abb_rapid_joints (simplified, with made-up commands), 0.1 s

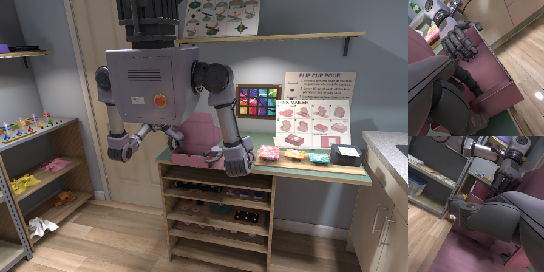R joints -5 12 83 -104 90 86, 314 -103 821, -13 45 -88, 7 89 44, 18, tips 73 69 87, 27 117 119, 5 87 126, -14 86 123, -40 103 102. L joints -2 6 106 -137 100 101, 342 101 868, 0 1 -100, -2 100 1, 12, tips 15 -28 123, 22 -66 125, 5 -44 66, -12 -41 59, -27 -39 53. Torso joints 741. Base. Camera -846 -445 1448, 89 29 -36, 29 -96 -4
T_ROB_R: MoveAbsJ [-5.3,12.4,82.8,-104.0,89.6,85.7], v10, fine, tool0;
T_ROB_R: g_MoveTo 18.2;
T_ROB_R: Set_thumb [73.0,69.0,86.7];
T_ROB_R: Set_index [27.2,117.5,119.0];
T_ROB_R: Set_middle [5.0,87.0,125.8];
T_ROB_R: Set_ring [-14.3,86.4,122.5];
T_ROB_R: Set_little [-39.9,102.8,102.4];
T_ROB_L: MoveAbsJ [-1.9,6.0,106.4,-136.9,99.9,101.1], v10, fine, tool0;
T_ROB_L: g_MoveTo 12.1;
T_ROB_L: Set_thumb [15.3,-27.9,123.0];
T_ROB_L: Set_index [22.2,-66.5,125.3];
T_ROB_L: Set_middle [5.0,-43.6,65.9];
T_ROB_L: Set_ring [-11.6,-41.5,58.8];
T_ROB_L: Set_little [-27.4,-38.8,52.9];
Set_torso [740.6];
Set_base [0.0,0.0,0.0];

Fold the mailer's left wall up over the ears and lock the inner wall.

T_ROB_R: MoveAbsJ [-5.8,13.2,87.1,-103.8,90.8,89.8], v200, fine, tool0;
T_ROB_R: g_MoveTo 16.2;
T_ROB_R: Set_thumb [71.9,70.0,86.3];
T_ROB_R: Set_index [27.2,117.6,119.3];
T_ROB_R: Set_middle [5.0,83.8,125.3];
T_ROB_R: Set_ring [-14.5,86.2,121.5];
T_ROB_R: Set_little [-40.0,102.2,102.8];
T_ROB_L: MoveAbsJ [-1.2,2.7,107.0,-143.9,102.7,100.2], v300, fine, tool0;
T_ROB_L: g_MoveTo 32.0;
T_ROB_L: Set_thumb [14.9,-12.9,123.8];
T_ROB_L: Set_index [23.2,-77.5,125.3];
T_ROB_L: Set_middle [5.0,-43.6,71.9];
T_ROB_L: Set_ring [-11.6,-40.5,64.8];
T_ROB_L: Set_little [-27.4,-37.8,57.9];
